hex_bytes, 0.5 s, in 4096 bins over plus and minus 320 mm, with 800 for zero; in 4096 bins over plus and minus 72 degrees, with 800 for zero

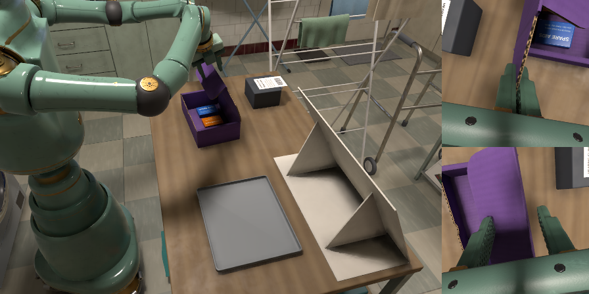R -33 520 938, 17 92 34, 90 -29 33, 52. L -52 563 1077, 40 86 -32, -90 30 -31, 2. Base. Camera 726, 0 68 74, 100 0 0

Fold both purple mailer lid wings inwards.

7EC84584F80080080087A8017FE801800800800FE0800800800
